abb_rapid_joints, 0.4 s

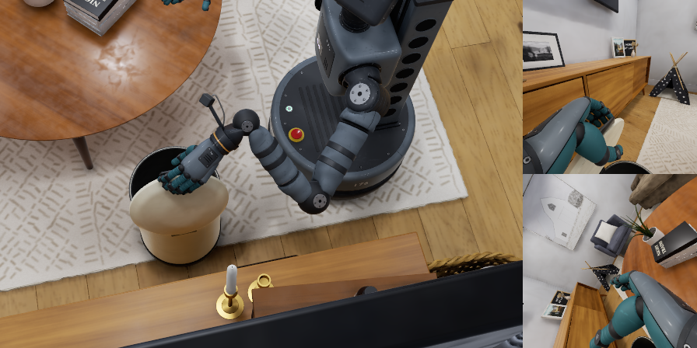R joints 53 35 -13 144 32 -94 139, 448 -117 755, 66 75 4, 74 -63 -24, 96, tips 15 -12 123, 21 106 124, 4 106 125, -13 107 122, -28 104 102. L joints 55 45 -33 116 18 -94 93, 559 247 603, 63 -19 -76, -57 -78 -28, 49, tips 15 -15 125, 21 -79 126, 4 -79 126, -12 -79 122, -27 -82 110. Torso joints 218. Camera 587 965 2254, -13 -37 -92, -97 22 5
T_ROB_R: MoveAbsJ [52.5,35.2,-12.8,144.2,32.2,-94.5,138.7], vmax, fine, tool0;
T_ROB_R: g_MoveTo 96.0;
T_ROB_R: Set_thumb [14.9,-12.0,123.1];
T_ROB_R: Set_index [21.1,105.6,124.2];
T_ROB_R: Set_middle [3.9,106.3,125.3];
T_ROB_R: Set_ring [-12.5,106.7,121.6];
T_ROB_R: Set_little [-28.2,104.3,102.2];
T_ROB_L: MoveAbsJ [55.0,45.4,-33.3,116.2,17.5,-94.3,92.8], vmax, fine, tool0;
T_ROB_L: g_MoveTo 48.8;
T_ROB_L: Set_thumb [14.6,-15.2,124.7];
T_ROB_L: Set_index [21.2,-79.4,125.7];
T_ROB_L: Set_middle [4.0,-78.6,125.7];
T_ROB_L: Set_ring [-12.5,-79.0,121.6];
T_ROB_L: Set_little [-27.4,-81.5,109.6];
Set_torso [217.8];

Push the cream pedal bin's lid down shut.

T_ROB_R: MoveAbsJ [52.7,35.2,-12.8,144.2,32.3,-94.5,138.7], vmax, fine, tool0;
T_ROB_L: MoveAbsJ [55.0,37.7,-48.5,117.5,3.3,-91.9,91.3], vmax, fine, tool0;
T_ROB_L: g_MoveTo 60.1;
T_ROB_L: Set_thumb [14.6,-9.9,124.7];
T_ROB_L: Set_index [21.2,-84.3,125.7];
T_ROB_L: Set_middle [4.1,-84.1,125.7];
T_ROB_L: Set_ring [-12.5,-84.4,121.6];
T_ROB_L: Set_little [-27.4,-85.1,109.6];
